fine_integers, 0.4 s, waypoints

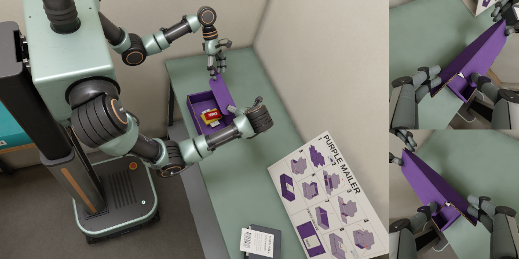R 563 -124 186, 14 56 -81, 71 -63 -31, 55, tips 0 -40 145, 12 32 147, -12 32 147. L 566 95 185, 12 -57 -81, -73 -60 32, 54, tips 0 40 146, 12 -32 146, -12 -31 146. Base. Camera 101 -622 1136, 25 44 -86, 94 -34 10
56267,-12379,18569,-24126,-9565,-4889,5454,0,-3970,14538,1151,3198,14660,-1152,3192,14654,56634,9521,18548,23856,-9993,4705,5415,0,3977,14560,1151,-3206,14636,-1152,-3089,14632,0,0,0

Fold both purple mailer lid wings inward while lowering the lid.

55107,-11975,17874,-24206,-5656,-2671,3500,0,-3363,14438,1151,2821,14561,-1152,2815,14555,55581,9400,17814,24112,-6070,2557,3536,0,3247,14469,1151,-2779,14539,-1151,-2654,14536,3,3,1
